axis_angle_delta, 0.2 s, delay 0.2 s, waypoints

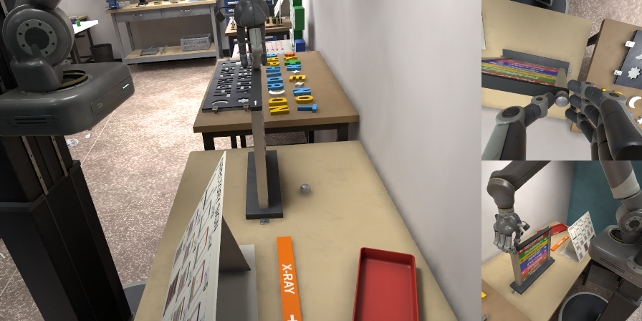R 437 396 341, 0 0 -100, -27 96 -1, 25, tips 0 -25 176, 30 19 177, 0 24 178, -30 18 177. Base. Camera 610 -715 623, -19 86 -48, 98 17 -9

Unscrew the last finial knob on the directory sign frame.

position: 0.0 0.0 0.0; rotation: 0.00 0.02 1.00 25.5; gripper: 1.1; thumb: 0.0 0.7 -0.2; index: 0.0 -0.1 0.0; middle: 0.0 -0.6 -0.2; ring: 0.0 -0.1 0.0
base: 0.0 0.0 0.0
